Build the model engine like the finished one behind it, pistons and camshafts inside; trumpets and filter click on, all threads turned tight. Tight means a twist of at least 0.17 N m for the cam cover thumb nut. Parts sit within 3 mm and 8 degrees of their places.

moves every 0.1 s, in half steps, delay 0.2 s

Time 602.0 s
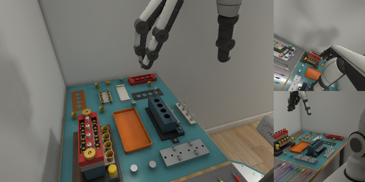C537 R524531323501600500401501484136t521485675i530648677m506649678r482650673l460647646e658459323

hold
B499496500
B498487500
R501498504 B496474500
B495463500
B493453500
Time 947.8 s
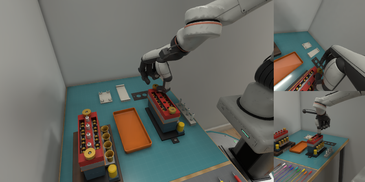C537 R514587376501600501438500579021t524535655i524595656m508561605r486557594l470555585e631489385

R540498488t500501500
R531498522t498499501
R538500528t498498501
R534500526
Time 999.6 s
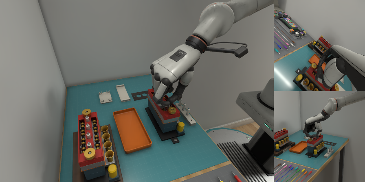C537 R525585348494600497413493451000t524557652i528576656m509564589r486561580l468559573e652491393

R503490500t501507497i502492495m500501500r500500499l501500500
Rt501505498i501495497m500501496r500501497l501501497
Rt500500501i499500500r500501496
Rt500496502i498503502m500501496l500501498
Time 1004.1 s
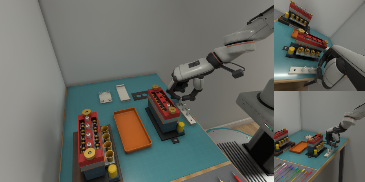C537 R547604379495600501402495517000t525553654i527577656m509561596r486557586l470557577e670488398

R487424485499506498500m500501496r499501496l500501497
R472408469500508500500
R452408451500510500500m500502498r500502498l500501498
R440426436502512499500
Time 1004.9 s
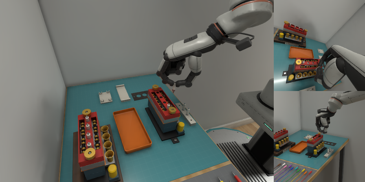C537 R530576362496600502404495529000t525553654i527577656m509564590r486560580l469560572e659490393

R482522481
hold
hold
hold
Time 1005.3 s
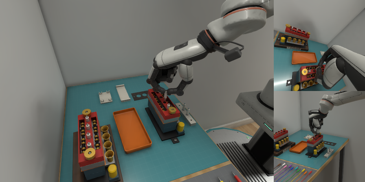C537 R524580356496600502405495530000t525553654i527577656m509564590r485561580l469560572e653491389

hold
hold
R503498503
R503502503
R503506503
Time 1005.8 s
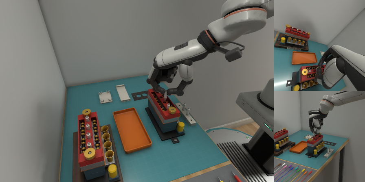C537 R524579356495600502405495530000t525553654i527577656m509564590r485561580l469560572e653491389

R501508502
R503510500
R503510500
R503510503
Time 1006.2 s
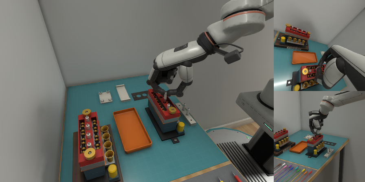C537 R525581356495600502405495530000t525553654i527577656m509564590r485561580l469560572e653491389

R503508503
R501508502
R501510502
R501510502
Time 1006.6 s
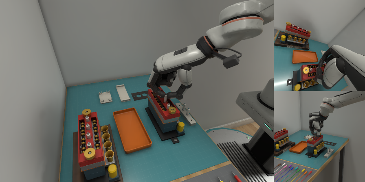C537 R525584356495600502405495530000t525553654i527577656m509564590r485561580l469560572e652491389

R501508502
R501510502
R501510502
R501498502
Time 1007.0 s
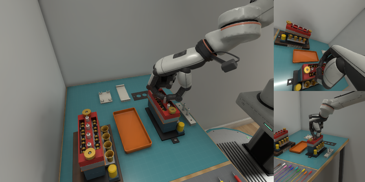C537 R524586356495600502405495530000t525553653i527577656m509564590r485561580l469560572e651492389

hold
hold
hold
hold
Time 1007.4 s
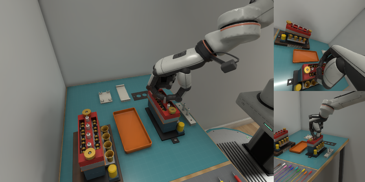C537 R524586356495600502405495530000t525553654i527577656m509564590r485561580l469560572e651492389

hold
R504498502t503513494i502488494
Rt504522489i503481489m500500501r500500501l501499501
Rt505527485i505476484
R501504502m500500499r500500499
R501508502t505527484i505474483l500500499
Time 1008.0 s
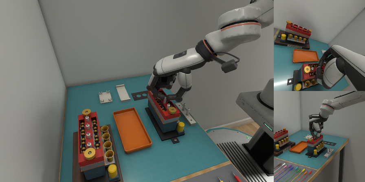C537 R525586356495600502405495530000t525554654i527577656m509564590r485561580l469559573e652491389

R501510502
R501512502
R501516502
R503516500
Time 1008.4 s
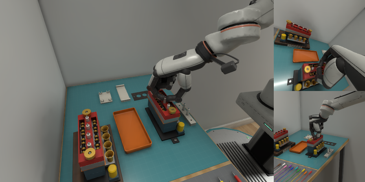C537 R525587356495600502405495530000t524554654i526577656m509564589r486561579l469559572e651492389

R504520502
R503520503
R501522502
R503526500
